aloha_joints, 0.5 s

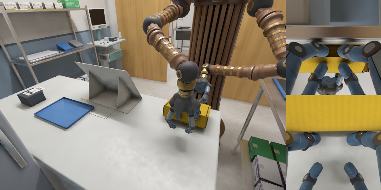R joints 9 82 -106 60 96 -75 6, 776 14 55, -10 1 -99, 71 70 -7, 70, tips 0 -45 179, 44 2 179, 0 44 179, -45 0 179. L joints 33 58 -136 126 -21 -104 66, 530 34 35, 89 0 -46, -33 70 -63, 34, tips 0 24 179, 25 0 179, 0 -29 180, -27 0 179. Torso joints 372. Base. Camera 1330 117 549, -74 -43 -52, -48 87 -4
[0.570, 1.017, -2.371, 2.191, -0.364, -1.810, 1.146, 0.17, 0.000, 0.024, 0.179, 0.025, 0.000, 0.179, 0.000, -0.029, 0.180, -0.027, 0.000, 0.179, 0.158, 1.433, -1.854, 1.041, 1.678, -1.311, 0.101, 0.36, 0.000, -0.045, 0.179, 0.044, 0.002, 0.179, 0.000, 0.044, 0.179, -0.045, 0.000, 0.179, 0.372, 0.000, 0.000, 0.000]

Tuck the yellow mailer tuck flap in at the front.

[0.571, 1.017, -2.370, 2.193, -0.363, -1.809, 1.145, 0.15, 0.000, 0.025, 0.179, 0.025, 0.000, 0.179, 0.001, -0.025, 0.179, -0.024, 0.000, 0.178, 0.157, 1.432, -1.852, 1.038, 1.678, -1.314, 0.100, 0.36, 0.000, -0.045, 0.179, 0.048, -0.006, 0.180, 0.000, 0.044, 0.178, -0.045, 0.000, 0.178, 0.372, 0.000, 0.000, 0.000]
